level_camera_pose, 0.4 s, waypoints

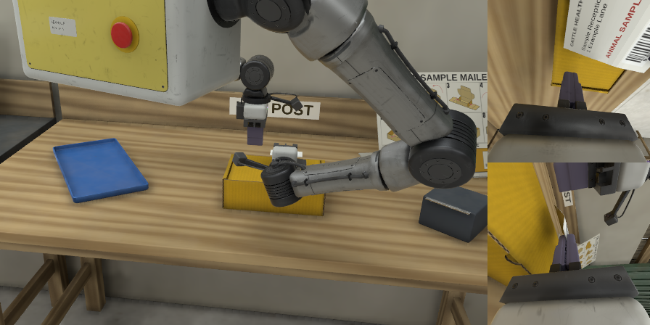R 108 471 1100, 11 7 99, 1 -100 7, 0. L 39 470 1199, 0 100 0, -11 0 -99, 0. Base. Camera 608, 1 41 91, 100 -2 0
R527618525511507599501400507000 L510618550500600500489500401000 B500500500

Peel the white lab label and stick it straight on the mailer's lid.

R527620525511507599501400507000 L514618549
